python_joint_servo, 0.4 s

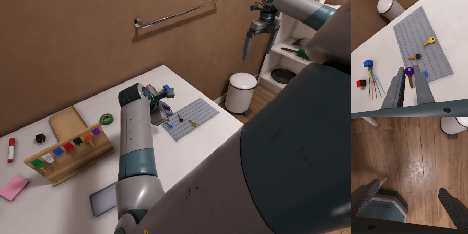R joints 42 13 -29 71 29 -104 23, 689 -209 164, 0 0 -100, 0 -100 0, 128. L joints -1 38 -6 103 61 -64 95, 540 328 125, 41 -46 -79, -90 -6 -44, 19. Torso joints 931. Base. Camera 46 458 655, 64 -20 -74, -37 -93 -6
right.servo_j([0.728, 0.235, -0.508, 1.246, 0.512, -1.811, 0.396])
right.gripper.move(0.128)
left.servo_j([-0.020, 0.659, -0.105, 1.794, 1.064, -1.125, 1.658])
left.gripper.move(0.019)
torso.move(0.931)
base.move(0.000, 0.000, 0.000)

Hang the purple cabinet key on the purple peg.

right.servo_j([0.729, 0.234, -0.509, 1.244, 0.511, -1.811, 0.395])
left.servo_j([-0.248, 0.629, 0.155, 1.805, 1.204, -0.933, 1.699])
left.gripper.move(0.012)
